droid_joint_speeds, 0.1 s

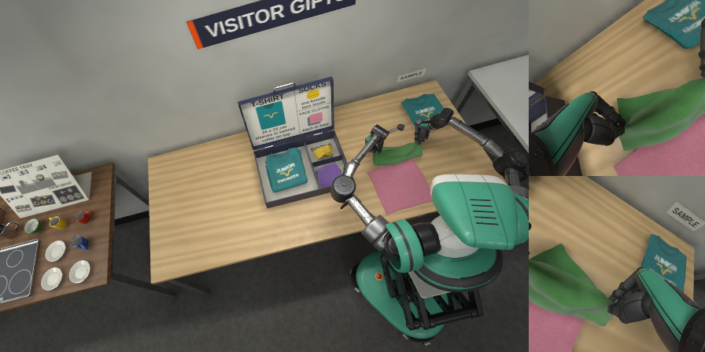R joints 82 41 -57 90 66 -90 48, 590 -164 877, -34 16 -93, 94 -6 -35, 1, tips 15 34 125, 21 51 126, 2 48 126, -12 47 121, -28 49 110. L joints 108 28 -93 81 85 -73 56, 597 39 878, -34 -13 -93, -94 5 34, 0, tips 15 -40 124, 23 -52 126, 4 -52 125, -13 -47 122, -28 -49 109. Torso joints 166. Base. Camera -147 583 2270, 48 4 -87, -21 -96 -16

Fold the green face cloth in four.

[-0.04, -0.01, 0.00, -0.07, -0.02, 0.02, 0.06, 1.00, 0.000, 0.000, 0.000, 0.000, 0.000, 0.000, 0.000, 0.000, 0.000, 0.000, 0.000, 0.000, 0.000, 0.000, 0.000, -0.08, -0.16, 0.04, -0.30, 0.10, 0.02, -0.27, 1.00, 0.000, 0.000, 0.000, 0.000, 0.000, 0.000, 0.000, 0.000, 0.000, 0.000, 0.000, 0.000, 0.000, 0.000, 0.000, 0.000, 0.000, 0.000, 0.00]
